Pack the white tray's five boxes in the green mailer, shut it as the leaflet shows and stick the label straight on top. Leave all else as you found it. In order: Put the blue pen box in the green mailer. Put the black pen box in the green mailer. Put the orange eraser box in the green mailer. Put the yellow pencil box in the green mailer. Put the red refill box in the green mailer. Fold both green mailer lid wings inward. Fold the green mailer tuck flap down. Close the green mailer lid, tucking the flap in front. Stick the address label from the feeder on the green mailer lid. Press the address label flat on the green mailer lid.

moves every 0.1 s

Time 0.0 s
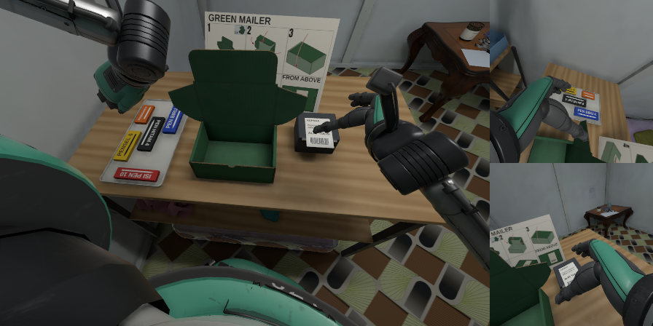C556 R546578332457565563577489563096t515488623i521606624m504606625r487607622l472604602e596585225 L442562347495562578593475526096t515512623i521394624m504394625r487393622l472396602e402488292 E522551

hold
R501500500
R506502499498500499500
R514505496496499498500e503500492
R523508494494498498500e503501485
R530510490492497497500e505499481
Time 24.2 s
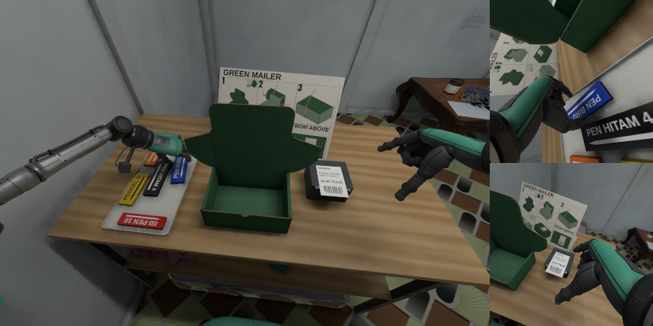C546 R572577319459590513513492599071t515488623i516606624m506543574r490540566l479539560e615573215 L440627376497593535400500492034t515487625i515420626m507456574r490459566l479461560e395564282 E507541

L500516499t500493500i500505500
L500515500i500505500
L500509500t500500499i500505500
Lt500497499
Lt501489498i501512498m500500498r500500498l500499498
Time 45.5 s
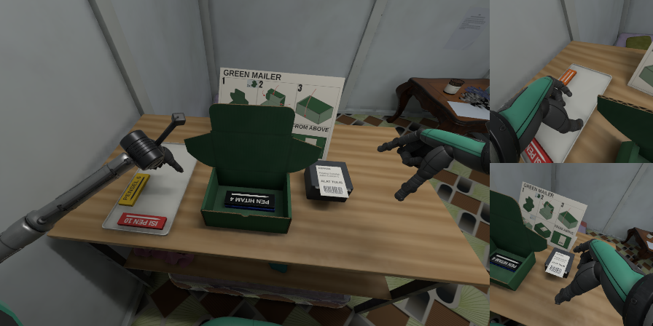C546 R572578319459590513513491599071t515488623i516606624m506543574r490540566l479539560e615573215 L443612358524593526574499433037t515489625i515417625m507457574r490460566l479461559e394578265 E507541

L468511532501481501500
L468511533501481500500
L469510533500482500500
L469510533500482501500e519500524
L469510533501481501500
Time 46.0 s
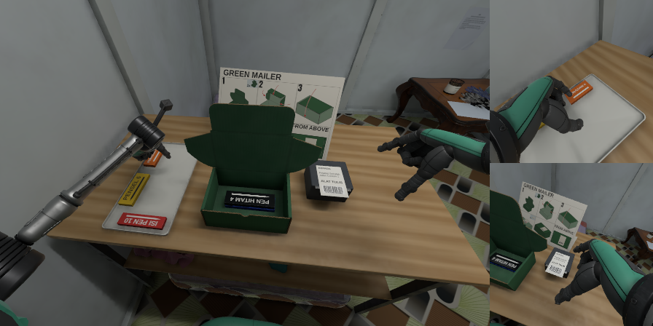C546 R572577319459590513513492599071t515488623i516606624m506543574r490540566l479539560e615573215 L423619378513594533594499465037t515489625i515417625m507457574r490460566l479461559e403580275 E507541

L469509533501482501500
L473507529500484501500
L478505523500487500500
L488503513501493500500
hold
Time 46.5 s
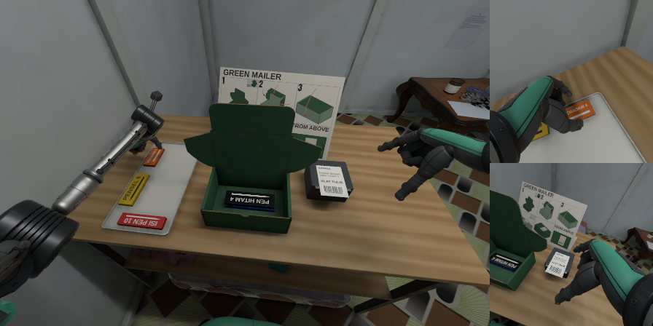C546 R572577319459590513513492599071t515488623i516606624m506543574r490540566l479539560e615573215 L412622390505593535599499487037t515489625i515417625m507457574r490460566l479461559e413578286 E507541

hold
hold
L501511500
L502522499
L502524499
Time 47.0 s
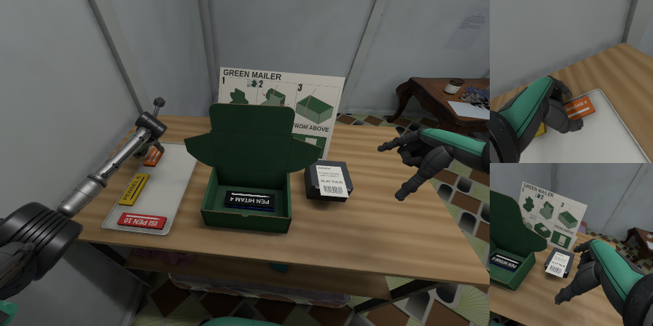C546 R572577319459590513513492599071t515488623i516606624m506543574r490540566l479539560e615573215 L413628389505593535599500487037t515489625i515417625m507457574r490460566l479461559e415579286 E507541

L503517499
L505509499
L507504499t500498500i500503500
L508506499t500495500i500505500
L507509499i501500500
